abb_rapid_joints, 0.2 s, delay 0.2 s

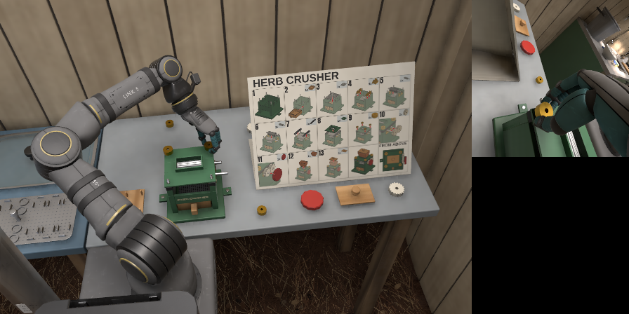R joints 126 -68 89 100 31 89 93, 400 -106 141, -1 -1 -100, -73 -68 1, 18, tips 12 22 104, 18 52 105, 4 52 105. Torso joints 532. Base. Camera -371 -164 956, 66 0 -75, -6 -100 -5
MoveAbsJ [125.9,-68.5,89.1,100.0,30.9,88.6,93.0], vmax, fine, tool0;
g_MoveTo 17.6;
Set_thumb [11.7,21.9,104.4];
Set_index [17.6,52.1,105.0];
Set_middle [4.0,52.2,104.9];
Set_torso [531.8];
Set_base [0.0,0.0,0.0];

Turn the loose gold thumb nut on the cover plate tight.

MoveAbsJ [114.4,-63.3,86.8,111.7,28.0,69.8,74.1], vmax, fine, tool0;
g_MoveTo 22.7;
Set_thumb [10.8,19.2,104.7];
Set_index [17.9,54.2,105.1];
Set_middle [3.9,56.0,105.0];
Set_base [-0.1,-0.1,0.0];
